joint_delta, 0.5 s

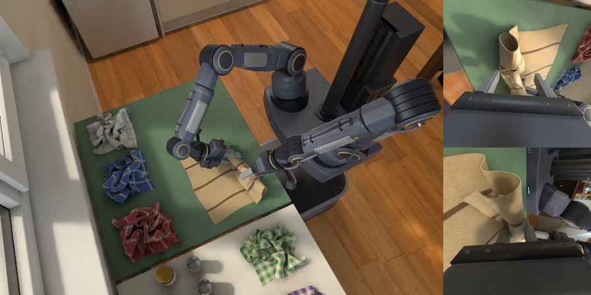R joints -12 66 12 63 10 100 -52, 412 38 842, -78 26 -56, -58 2 82, 26. L joints -42 8 -32 136 -21 11 -69, 389 131 862, 47 -25 -85, 87 -3 49, 76. Torso joints 404. Base. Camera 651 490 1867, -19 -44 -88, -90 44 -3

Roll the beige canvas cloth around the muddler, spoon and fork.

R500500500500501501499491 L629570612439631555384500 B500500500
